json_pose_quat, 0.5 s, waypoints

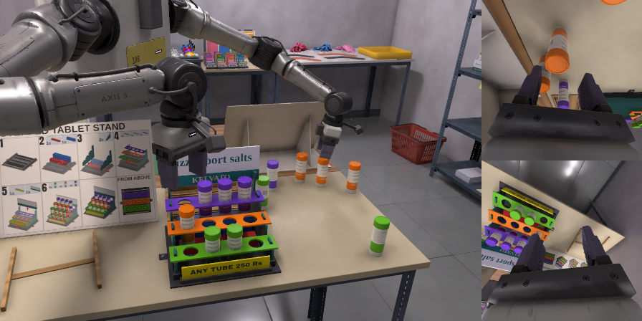R 342 -359 360, 0 0 -100, -39 -92 0, 60. L 554 345 145, -17 -4 -99, 23 -97 0, 59. Base. Camera 619 -957 695, -25 87 -42, 96 28 2
{"right": {"position": [0.342, -0.359, 0.360], "rotation": [0.001, -0.980, 0.197, 0.000], "gripper": 0.060}, "left": {"position": [0.554, 0.345, 0.145], "rotation": [0.011, 0.990, 0.113, -0.085], "gripper": 0.059}, "base": [0.000, 0.000, 0.000]}

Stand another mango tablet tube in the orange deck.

{"right": {"position": [0.342, -0.360, 0.360]}, "left": {"position": [0.555, 0.354, 0.143], "rotation": [0.011, 0.989, 0.122, -0.085]}}
